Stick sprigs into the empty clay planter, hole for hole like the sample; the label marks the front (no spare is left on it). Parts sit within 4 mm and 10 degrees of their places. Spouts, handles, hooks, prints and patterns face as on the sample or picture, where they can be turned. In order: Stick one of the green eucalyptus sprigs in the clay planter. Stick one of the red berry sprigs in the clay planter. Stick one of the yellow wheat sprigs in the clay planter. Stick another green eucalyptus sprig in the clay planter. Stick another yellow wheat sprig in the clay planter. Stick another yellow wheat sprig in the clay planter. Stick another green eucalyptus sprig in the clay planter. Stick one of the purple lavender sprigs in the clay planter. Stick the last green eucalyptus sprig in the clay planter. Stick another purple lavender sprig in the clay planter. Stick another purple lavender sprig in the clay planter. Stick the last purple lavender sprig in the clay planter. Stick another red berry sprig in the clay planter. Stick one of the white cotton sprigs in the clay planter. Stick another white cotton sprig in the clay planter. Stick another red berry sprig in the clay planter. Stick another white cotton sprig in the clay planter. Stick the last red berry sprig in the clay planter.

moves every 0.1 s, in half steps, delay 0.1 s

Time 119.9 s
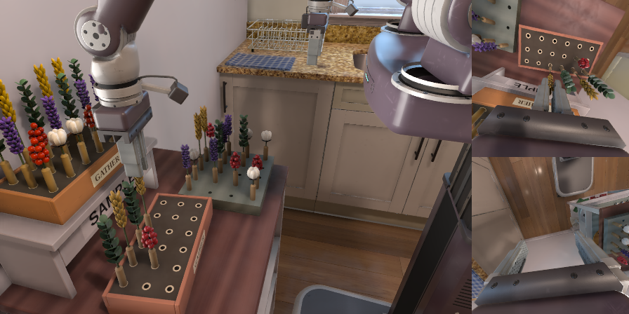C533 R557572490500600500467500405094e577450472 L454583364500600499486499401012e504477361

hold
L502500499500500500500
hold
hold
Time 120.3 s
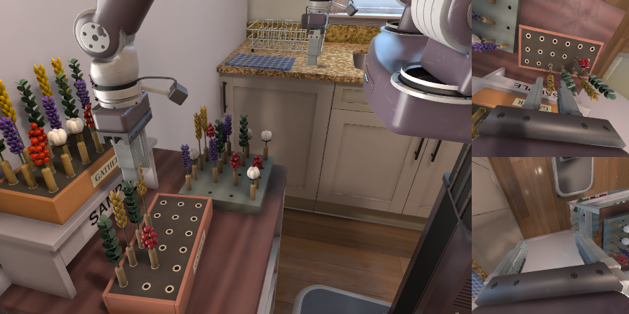C533 R557572490500600500467500405094e577450472 L454584364500600500486500401031e504477361

hold
hold
hold
L503498501
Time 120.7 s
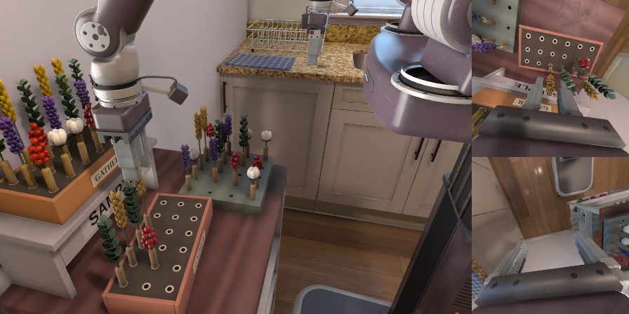C533 R557572490500600500467500405094e577450472 L454583364500600500486500401031e504477361

hold
hold
hold
hold
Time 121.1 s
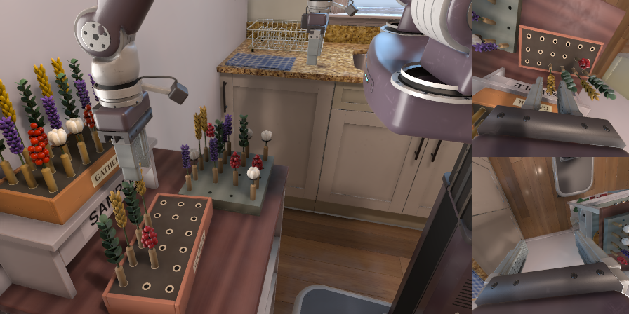C533 R557572490500600500467500405094e577450472 L455583364500600500486500401031e504477361

hold
hold
hold
hold
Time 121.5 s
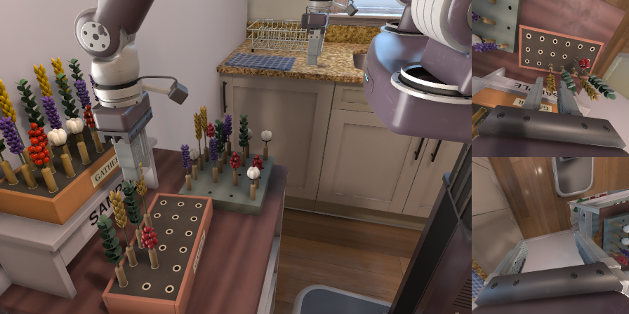C533 R557572490500600500467500405094e577450472 L454583364500600500486500401031e504477361

L503478501
L503454501
L506428511
L512422526
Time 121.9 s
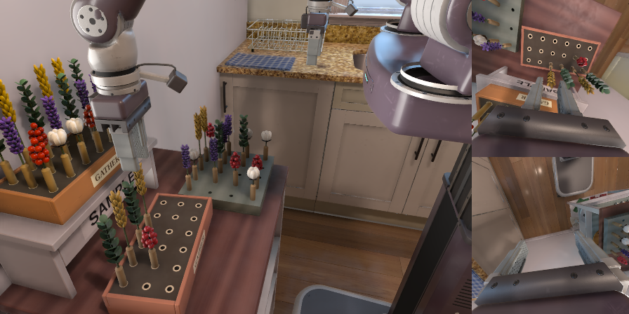C533 R557572490500600500467500405094e577450472 L455577365500600500486500401031e506474361

L524452557
L533490589
L538510603
L538514603
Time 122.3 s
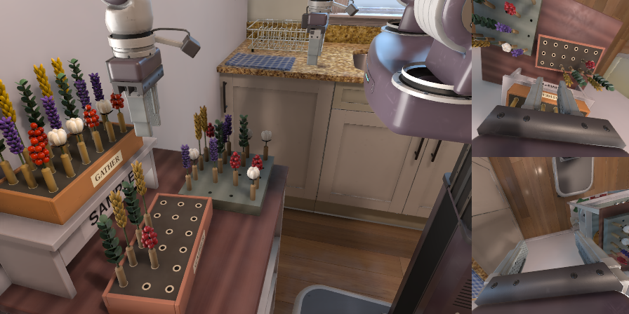C533 R557572490500600500467500405094e577450472 L460569379500600500486499401031e511467367

L538514603
L538512603
L539512602
L538514600
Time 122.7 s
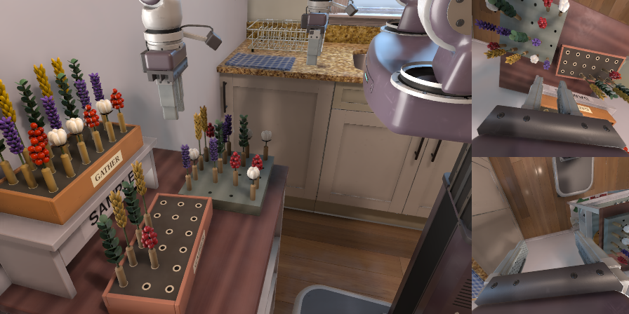C533 R557572490500600500467500405094e577450472 L468572402500600499486499401031e515468380

L534516591
L529516578
L522516554
L512516530
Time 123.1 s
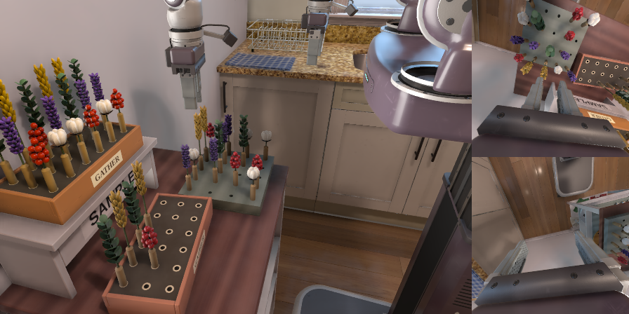C533 R557572491500600499467500405094e577450472 L474576421500600499486499401031e517471391

L506514511
L503510501
L501506497
L501502497
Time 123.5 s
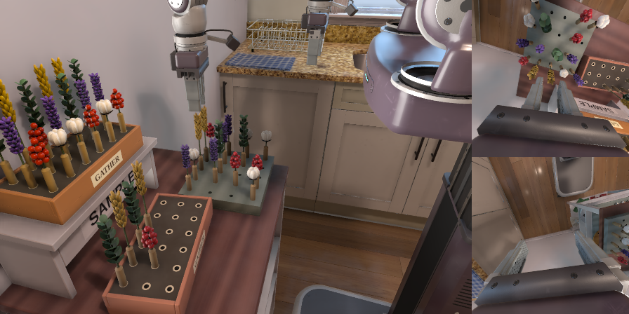C533 R557572490500600499467500405094e577450472 L475579423500600500486500401031e517474394

L502500499
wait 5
L503498496
hold
L501500497
L501500497
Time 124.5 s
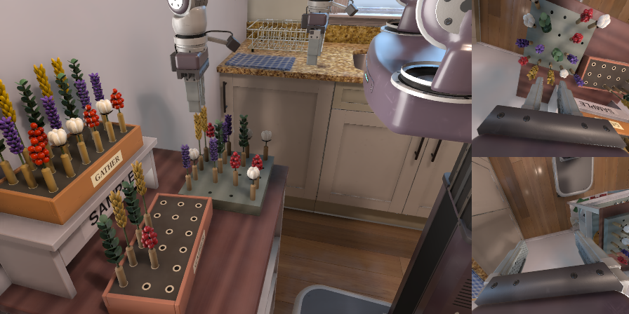C533 R557572491500600499467500405094e577450472 L475579423500600500486500401031e517474394

hold
L501500497
L501514497
L500530496
L500534496
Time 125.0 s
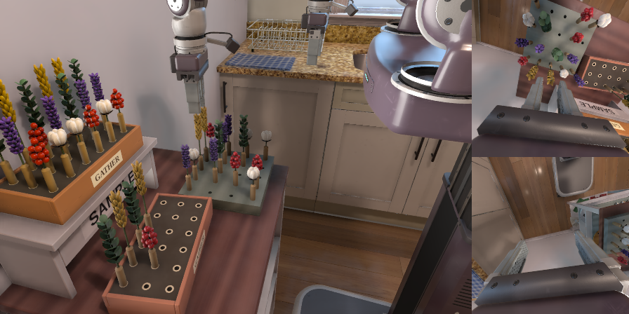C533 R557572491500600499467500405094e577450472 L475581423500600500486500401031e516475394

L503530496
L502518499
L502508499
hold
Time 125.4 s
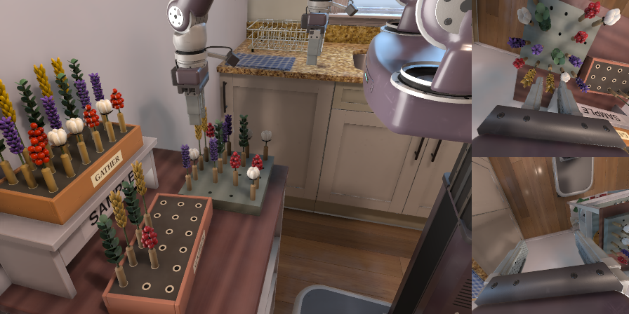C533 R557572491500600499467500405094e577450472 L475587423500600500486500401031e515480396

hold
L501498497500500500479
hold
hold
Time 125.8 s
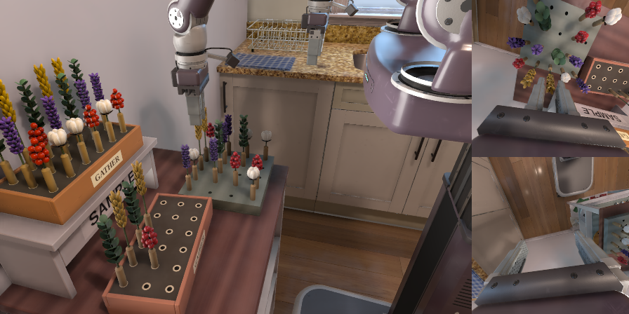C533 R557572491500600499467500405094e577450472 L475588423500600500486500401015e514480396

hold
hold
hold
L504486498
L504472498
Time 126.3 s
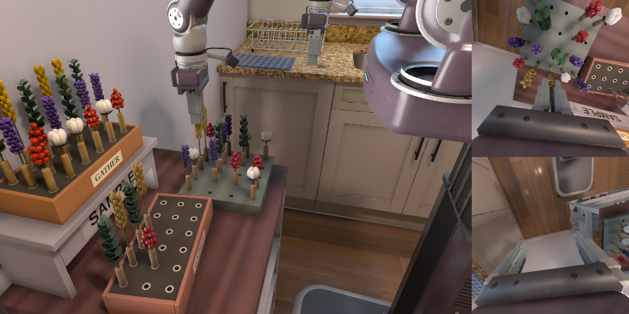C533 R557572491500600499467500405094e577450472 L475588423500600500486500401011e514480396

L501454497
L501440497
L497420495
L489406488
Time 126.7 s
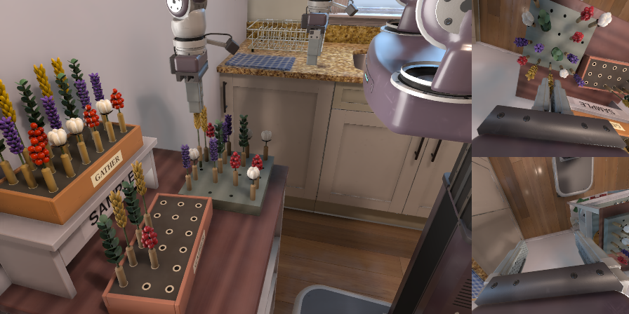C533 R557572491500600499467500405094e577450472 L475579423500600500486500401011e517474394

L469410472
L449430453
L439464433
L436498416
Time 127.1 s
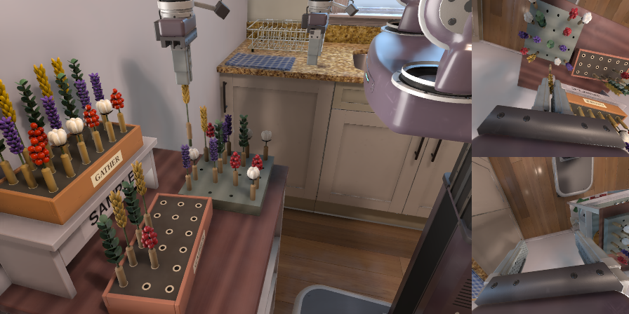C533 R558572491500600499467499405094e577450472 L469560417500600500486500401011e519466387

L447520406
L461532403
L477536399
L490536398
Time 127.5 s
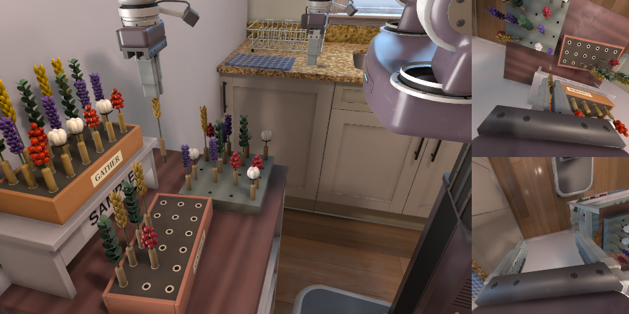C533 R557572490500600499467500405094e577450472 L456563398501600500486500401011e512469378

L499534407499500503500
L507534421
L511528444
L509520466
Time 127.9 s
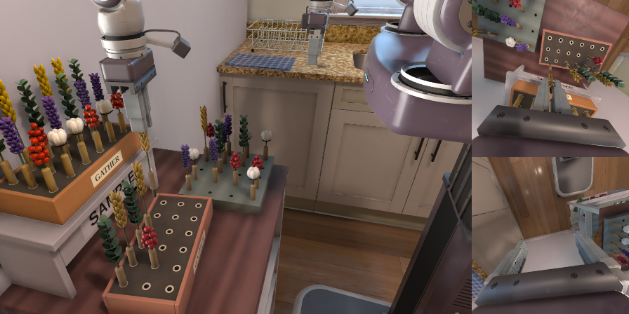C533 R557572490500600499467500405094e577450472 L455571378500600500486500401011e509471368

L504514486
L503510496
L503506501
hold
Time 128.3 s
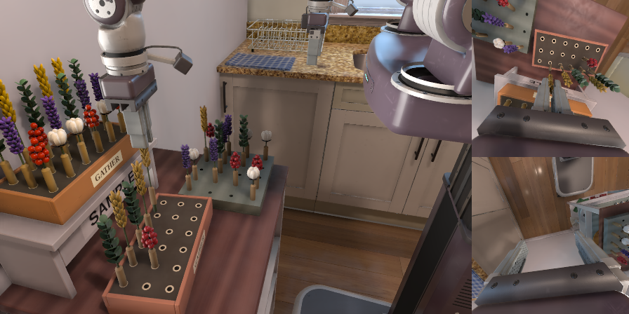C533 R557572490500600499467500405094e577450472 L456575374500600500486500401011e508472366

hold
hold
hold
L504502498
L504504500
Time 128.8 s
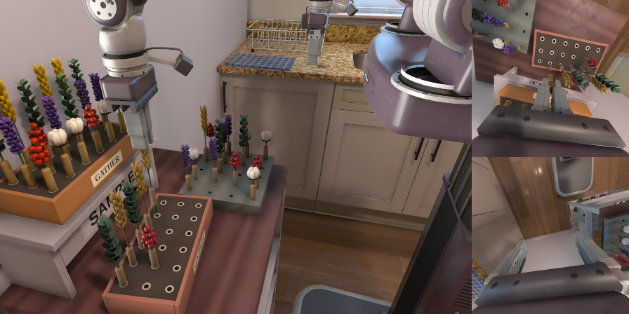C533 R557572490500600500467500405094e577450472 L456575374500600500486500401011e508472366

L504508500
L504514498
L502520499
L502524499
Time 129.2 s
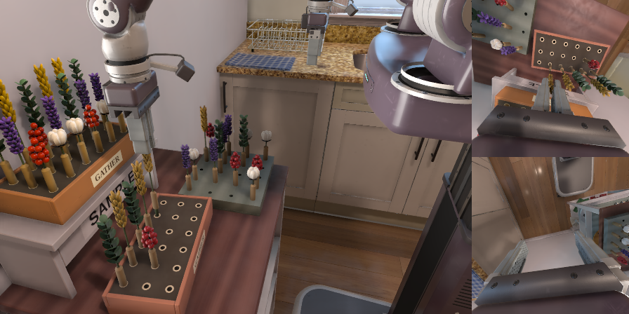C533 R557572490500600500467500405094e577450472 L456578374500600500486500401011e507474367

L502522499
L502516499
L502508499
L502504499
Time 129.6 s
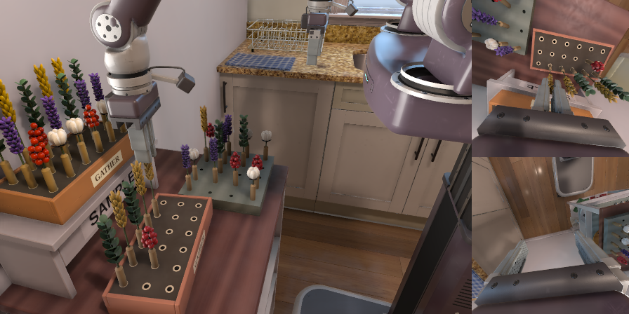C533 R557572490500600500467500405094e577450472 L456583374500600500486500401011e505477367

hold
hold
L503498501500500500517
hold
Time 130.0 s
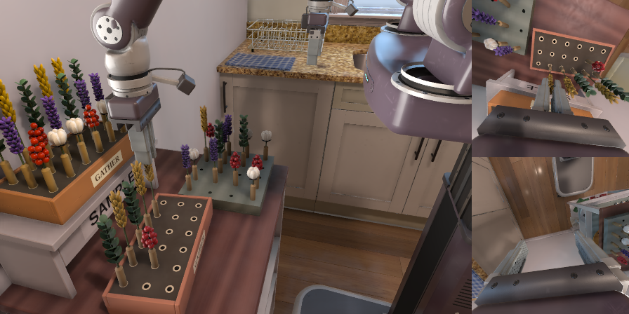C533 R557572490500600500467500405094e577450472 L456583374500600500486500401013e505477367

L502498499
hold
hold
hold
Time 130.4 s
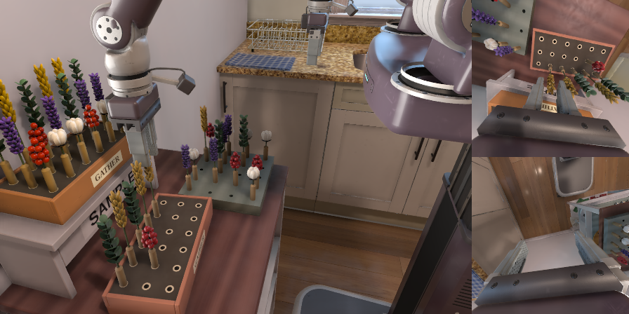C533 R557572490500600500467500405094e577450472 L456583374500600500486500401028e505477367

hold
hold
hold
hold
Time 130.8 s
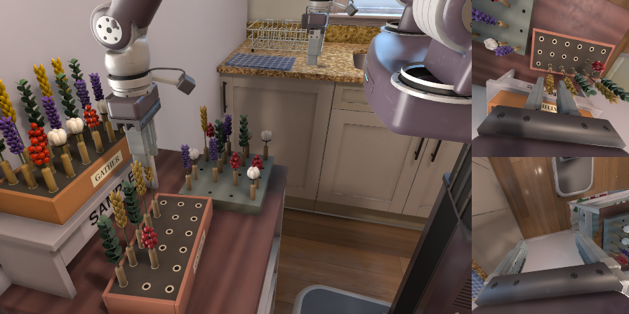C533 R557572490500600500467500405094e577450472 L456583374500600500486500401028e505477367

hold
hold
hold
hold
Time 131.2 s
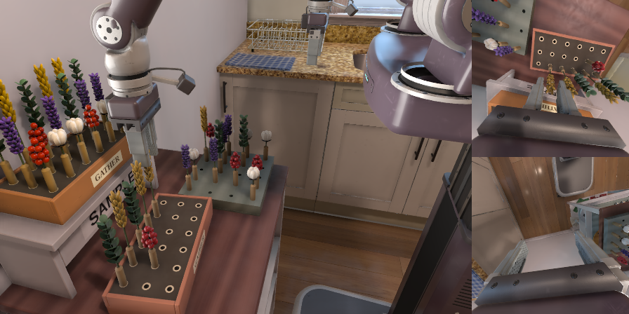C533 R557572490500600500467500405094e577450472 L456583374500600500486500401028e505477367

hold
L504480498
L504460500
L509440509
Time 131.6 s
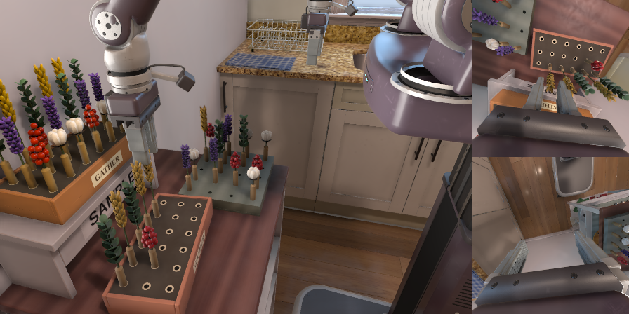C533 R557572490500600500467500405094e577450472 L456581374500600500486500401028e506476367

L517432523500500500506
L535458547
L552494570
L557510580
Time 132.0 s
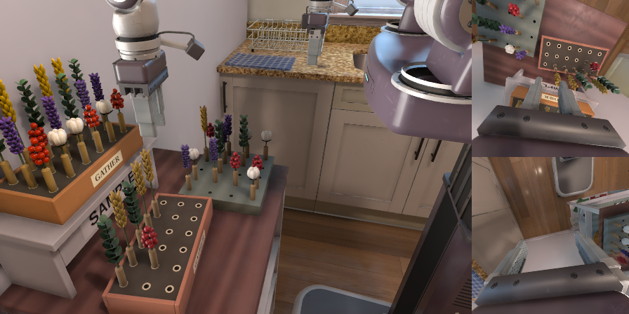C533 R557572490500600500467500405094e577450472 L462571382499600500486500401034e512468369

L558512582
L558512582
L558512582
L559514579
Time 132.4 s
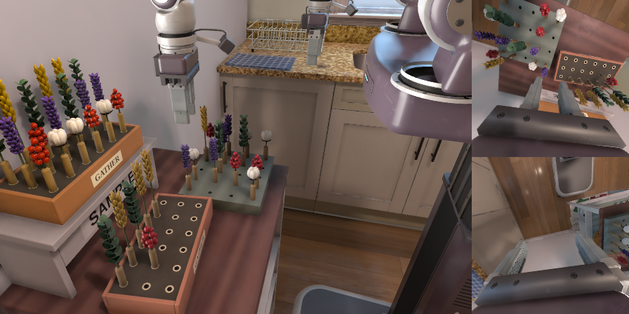C533 R557572491500600500467500405094e577450472 L474574400499600499486499401034e517466379

L557518576
L548520567
L540522556
L526522536
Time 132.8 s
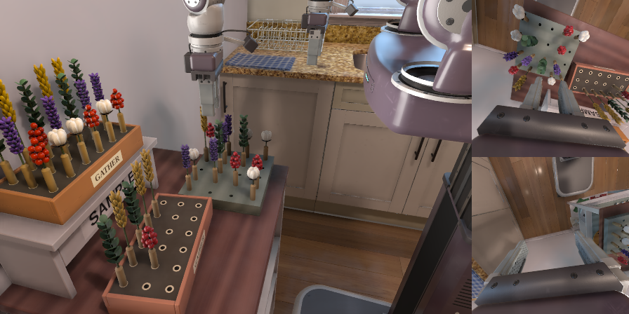C533 R557572491500600500467500405094e577450472 L485578416500600499486499401034e522467389

L516520516
L507514505
L503510501
L502506499
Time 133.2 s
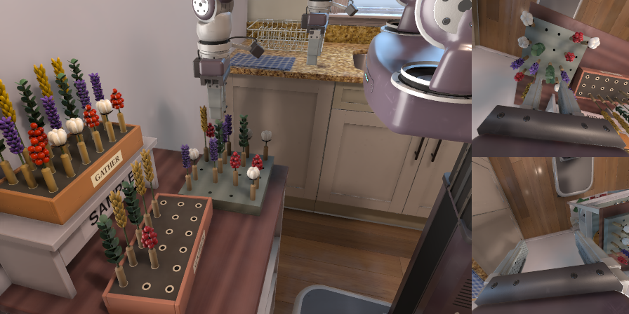C533 R557572491500600499467500405094e577450472 L488582420500600500486500401034e523470393

hold
L503500496
hold
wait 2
L502516499
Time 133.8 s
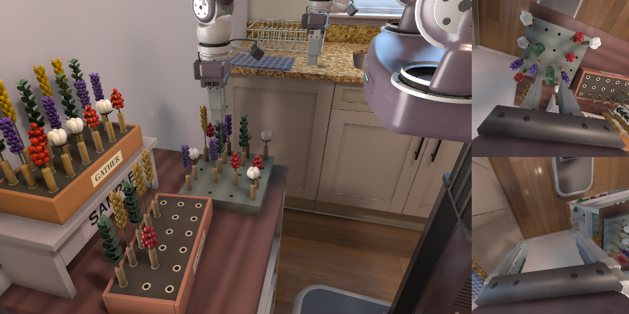C533 R557572491500600499467500405094e577450472 L488583420500600500486500401034e522470394

L502532499
L501536497
L499528498
L501518497
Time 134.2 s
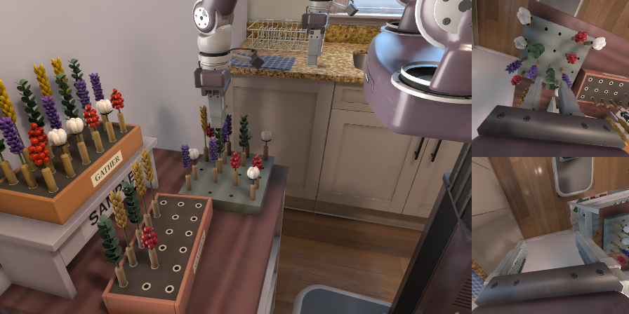C533 R557572491500600499467500405094e577450472 L488588420500600500486500401034e520474395

L504508498
hold
hold
L501498497500500500479
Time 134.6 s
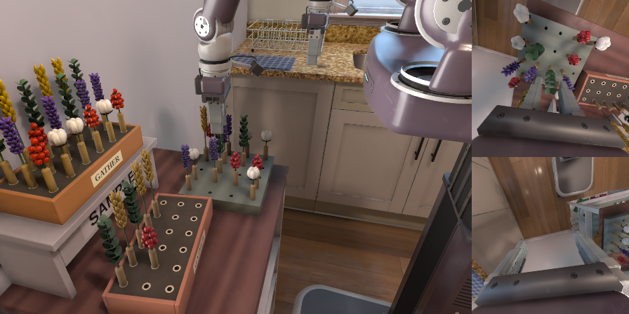C533 R557572491500600499467500405094e577450472 L488591420500600500486500401034e519476396

hold
hold
hold
hold
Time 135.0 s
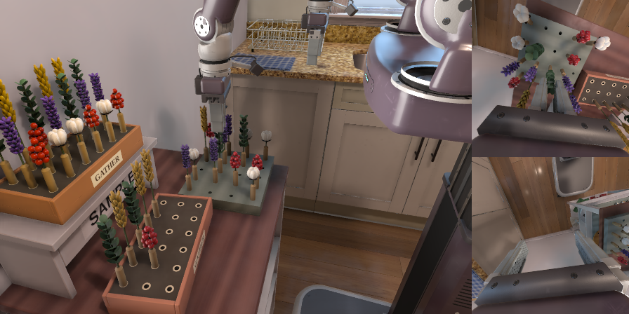C533 R557572491500600499467500405094e577450472 L488591420500600500486500401016e519476396

L502498499500500500497
hold
hold
L501498497
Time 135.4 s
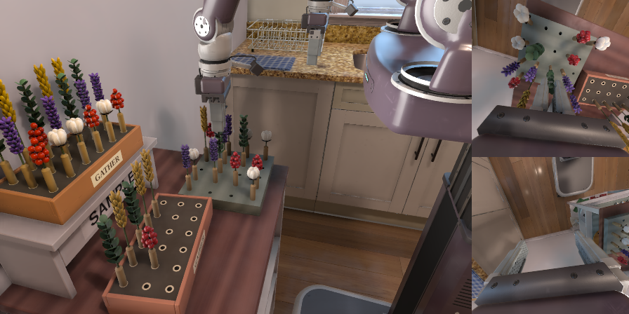C533 R557572491500600499467500405094e577450472 L488591420500600500486500401014e519476396

L501496497
L501486497
L501474497
L504456498
L502440499
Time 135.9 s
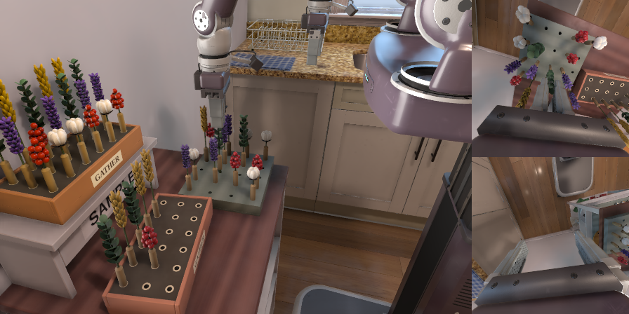C533 R557572491500600499467500405094e577450472 L487587420500600500486500401014e520474395

L496422497
L487410493
L468408488
L446420480
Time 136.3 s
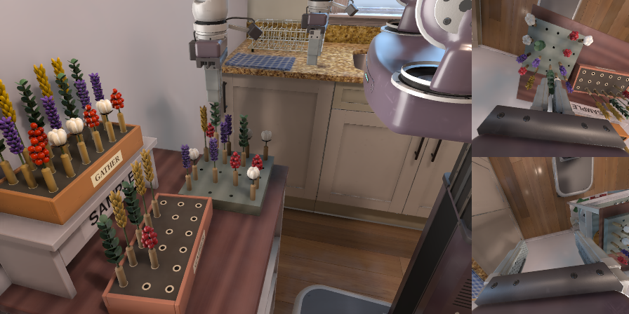C533 R557572491500600499467500405094e577450472 L485570419500600500486500401014e525465391

L425450463
L415484448
L421510434
L435526422
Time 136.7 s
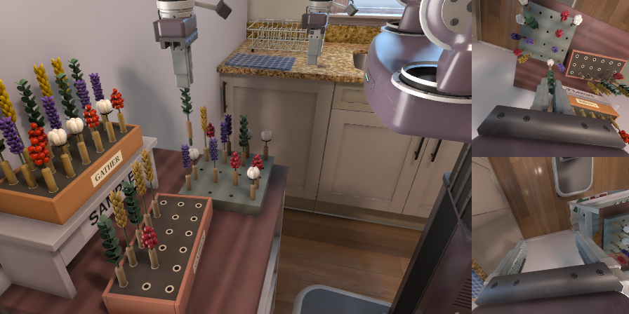C533 R557572491500600499467500405094e577450472 L469561411500600500486500401014e521464385

L450536413
L465542410
L477544417
L488546432
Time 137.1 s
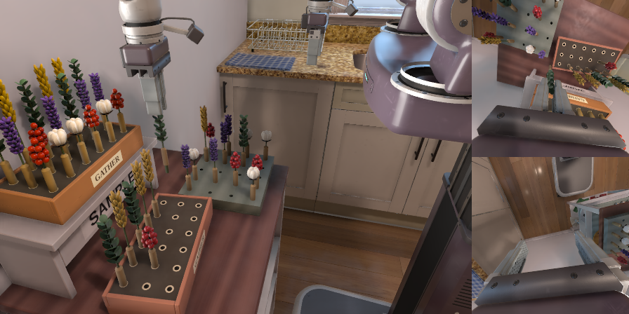C533 R557572490500600499467500405094e577450472 L459569393500600500486500401014e512470377

L497540456
L500530479
L502520492
L504512498
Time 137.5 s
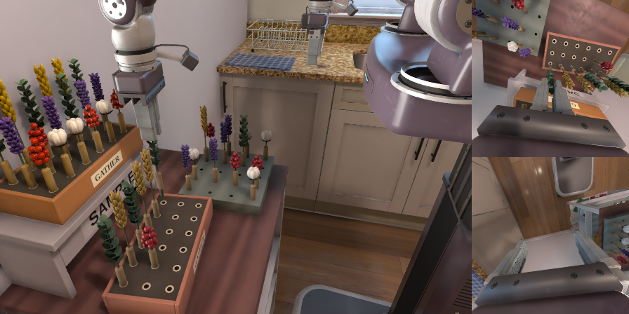C533 R557572490500600500467500405094e577450472 L457577385500600500486500401014e508474372

L502506499
L502502499
hold
hold
hold
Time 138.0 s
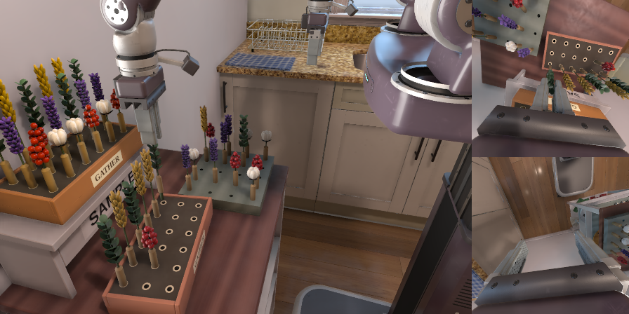C533 R557572490500600500467500405094e577450472 L457579385500600499486499401014e508475372

L504500500
L504504500
L504510498
L504516498
L502522499
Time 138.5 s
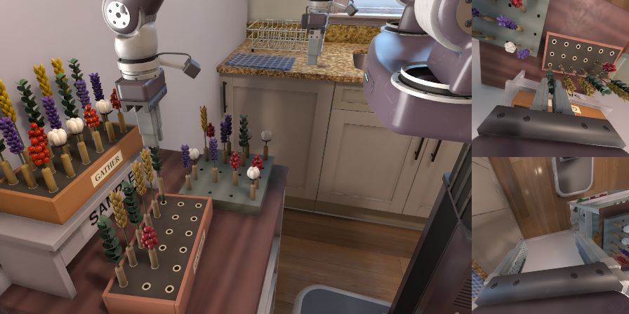C533 R557572490500600499467500405094e577450472 L458581385500600499486499401014e507476373

L502524499
L502520499
L502514499
L502508499
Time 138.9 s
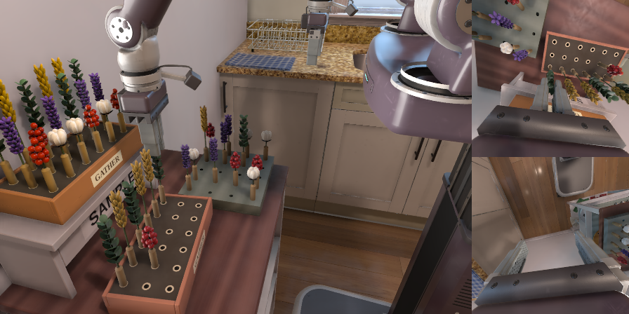C533 R557572490500600499467500405094e577450472 L458586385500600499486499401014e506479373

L502504499
hold
L502500499
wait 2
L502500499500500500514
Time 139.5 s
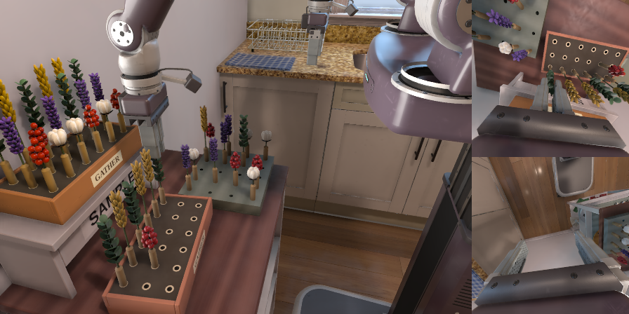C533 R557572490500600499467500405094e577450472 L458587385500600499486499401014e505480373

hold
hold
hold
hold
